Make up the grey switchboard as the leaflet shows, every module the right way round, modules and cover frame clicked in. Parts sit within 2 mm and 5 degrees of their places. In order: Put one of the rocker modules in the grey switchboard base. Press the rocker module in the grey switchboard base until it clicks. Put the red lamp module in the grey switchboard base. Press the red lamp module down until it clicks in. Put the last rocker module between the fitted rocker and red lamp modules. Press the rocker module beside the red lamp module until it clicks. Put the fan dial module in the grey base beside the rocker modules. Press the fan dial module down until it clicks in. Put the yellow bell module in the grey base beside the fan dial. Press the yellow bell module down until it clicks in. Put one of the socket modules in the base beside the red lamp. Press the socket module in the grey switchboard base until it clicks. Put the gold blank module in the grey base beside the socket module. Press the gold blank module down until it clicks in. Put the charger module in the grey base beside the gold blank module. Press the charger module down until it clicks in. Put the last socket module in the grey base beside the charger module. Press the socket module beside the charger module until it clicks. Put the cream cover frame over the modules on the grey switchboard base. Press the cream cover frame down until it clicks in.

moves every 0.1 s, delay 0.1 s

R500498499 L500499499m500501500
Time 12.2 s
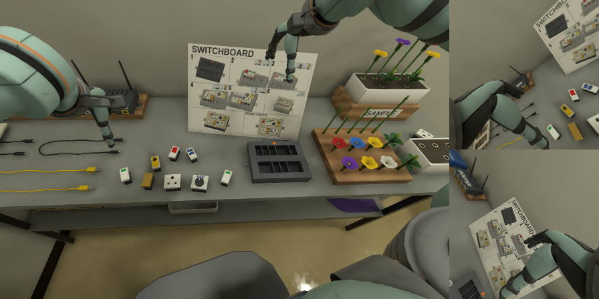C554 R534559353500600500469500595080t513490603i518589604m503590605e608532302 L443578319500600500531500405081t513510603i518411604m503410605e385545262

L498505500t500494501i500506501m500506500
L494515501500499500500t500489501i500511501m500512500
R499499498 L490528502500497500500t500488501i500512501m500512500
L486539502500496500500t500495500i500504500m500505500
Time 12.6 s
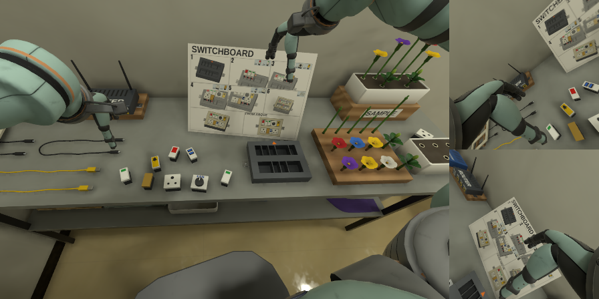C554 R534559353500600500469500595080t513490603i518589604m503590605e608532302 L441583320500600500532500405070t513502605i518420606m504419605e384547261

L485545501501495500500t500496500i500504500m500504500
L484547500501494500500t500493500i500504500
L484546499501494500500t501474498i500516499m500509499
L485546497500496500500t500495500i500502500m500502500
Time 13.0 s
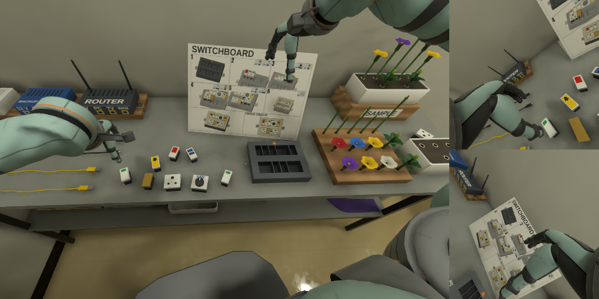C554 R534559353500600500469500595080t513490603i518589604m503590605e608532302 L435603321500600500540500408056t513494605i518426606m504425605e382560257

L486542496500498500500t500507500i500496500m500499500
L488536496
L492526498
L496517498
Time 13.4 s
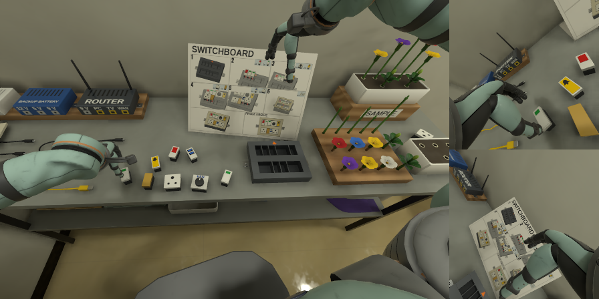C554 R534559353500600500469500595080t513490603i518589604m503590605e608532302 L429622320500600500542500409057t513495605i518426606m504426605e381572251

L499510498
L500504499
hold
hold
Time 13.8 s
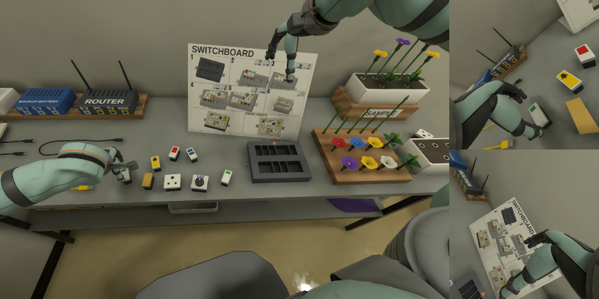C554 R534559353500600500469500595080t513490603i518589604m503590605e608532302 L428626320500600500542500409058t513496605i518426606m504426605e381574250

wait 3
L500497498
hold
hold
L500499499
L500504500
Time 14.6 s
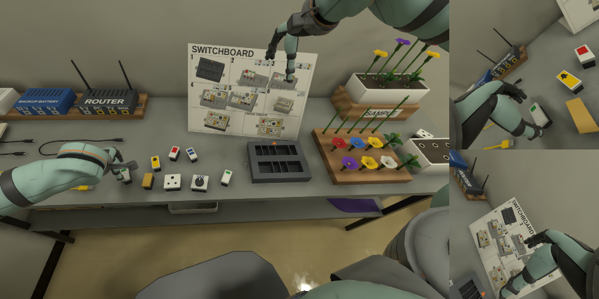C554 R534559353500600500469500595080t513490603i518589604m503590605e608532302 L428625320500600500542500409058t513496605i518426606m504426605e381574250

L501510500500499501500
L501513499
L500513499t500498500i500502500m500503500
L500510499t500499500i500501500m500501500
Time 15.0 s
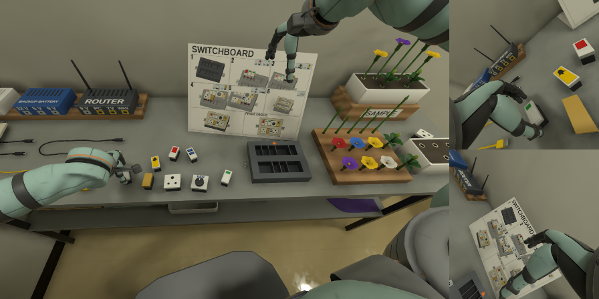C554 R534559353500600500469500595080t513490603i518589604m503590605e608532302 L429630320499600500543500410058t513496605i518426606m504426605e382576250

L500506499t500492500i500505500m500503500
L500503499t500497500i500502500
Lt500494500i500504500m500503500
Lt500501500i500499500m500501500
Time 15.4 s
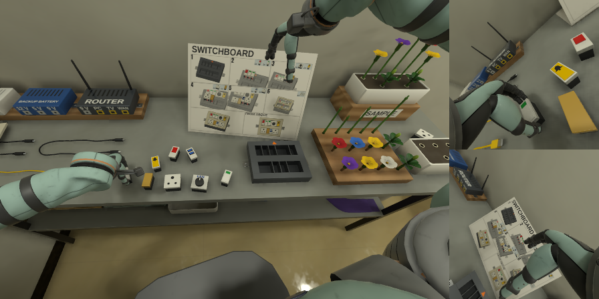C554 R534559353500600500469500595080t513490603i518589604m503590605e608532302 L429633320499600500543500410048t513490605i518430606m504429605e383578250

Lt500499500i500502500m500502500
Lt500497500i500504500m500505500
hold
Lt500496500i500505500m500505500
Lt500501500i500505500m499500500
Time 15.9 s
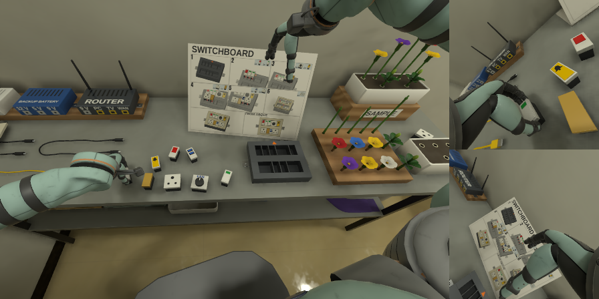C554 R534559353500600500469500595080t513490603i518589604m503590605e608532302 L429633320499600500543500410043t513489605i518434606m504434605e383578250

Lt500497500i500502500m500501500
Lt500488498i500506499m500503499
Lt501479496i500511498m500506499
L500498499t501479496i500512498m500507499
L500494499t501479495i499515497m500509498
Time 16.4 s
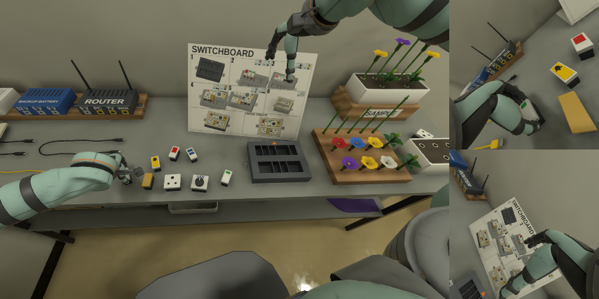C554 R534559353500600500469500595080t513490603i518589604m503590605e608532302 L429633320499600500543500410040t513487605i518435606m503434605e383578250

L500490499
L500485499
L500482499t502479496
L500487499
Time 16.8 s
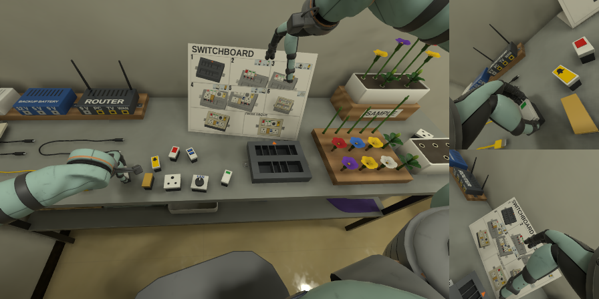C554 R534559353500600500469500595080t513490603i518589604m503590605e608532302 L429630320499600500543500410040t513487604i517435605m503435605e382577250

L500494499
hold
hold
L505493504500501500500
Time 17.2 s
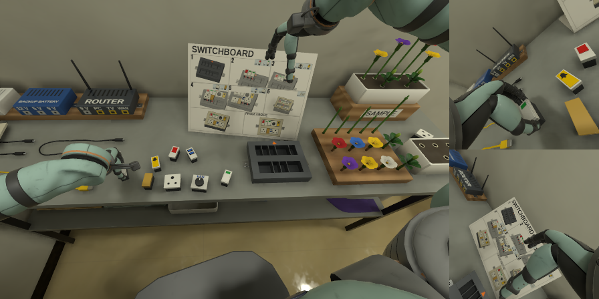C554 R534559353500600500469500595080t513490603i518589604m503590605e608532302 L429626320499600500543500410040t513487604i517435605m503435605e382575250

L511488512500502501500
L519488523499503503500
L526490532498504505500
L530491537498505506500
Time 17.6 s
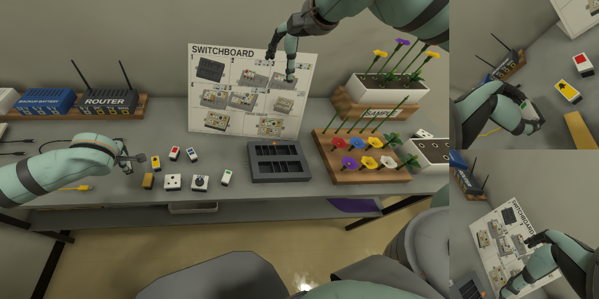C554 R534559353500600500469500595080t513490603i518589604m503590605e608532302 L435623328496600498540500408040t513487604i517435605m503435605e389574262

L531492538498505506500
L531493537499505506500
L529494535499505506500
L524495529500504504500
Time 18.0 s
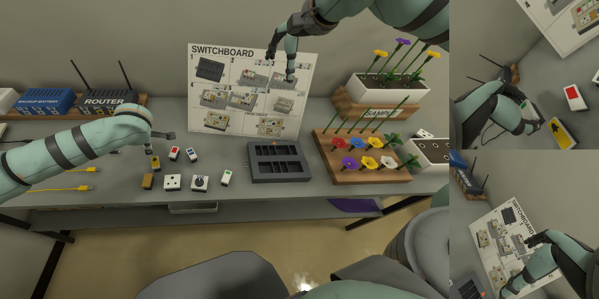C554 R534559352500600500469500595080t513490603i518589604m503590605e608532301 L448620345487599495533500406040t513487604i517435605m503435605e407573276

L518496521500503503500
L509497510
L502498502
hold
